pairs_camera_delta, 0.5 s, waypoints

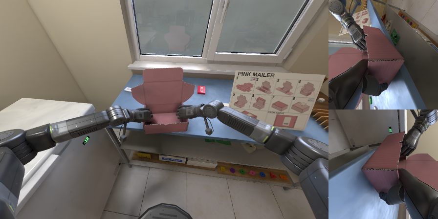R 120 41 705, 2 13 99, -100 4 2, 7, tips 12 40 124, 21 63 124, 4 61 124, -12 62 122, -27 64 109. L -113 56 690, -6 11 99, -100 7 -6, 5, tips 13 -38 124, 22 -58 125, 4 -58 125, -13 -59 121, -27 -58 109. Base. Head 6 38. Camera 542, -1 -72 -69

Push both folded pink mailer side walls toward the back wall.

R: position x=+2 y=-8 z=+0 rotation rx=-0.1 ry=+0.6 rz=+1.2 grip=-7 thumb thumb_x=+1 thumb_y=+18 thumb_z=-7 index index_x=-1 index_y=-5 index_z=-2 middle middle_x=+0 middle_y=-5 middle_z=-2 ring ring_x=+0 ring_y=-3 ring_z=-1 little little_x=+0 little_y=+1 little_z=+0 | L: position x=+1 y=-12 z=+5 rotation rx=+1.3 ry=+1.2 rz=+1.3 grip=-5 thumb thumb_x=+3 thumb_y=-20 thumb_z=-7 index index_x=-1 index_y=+8 index_z=-3 middle middle_x=+0 middle_y=+4 middle_z=-2 ring ring_x=+1 ring_y=+3 ring_z=-1 little little_x=-1 little_y=+0 little_z=+0 | base forward=+0 left=+0 turn_left=+0.0
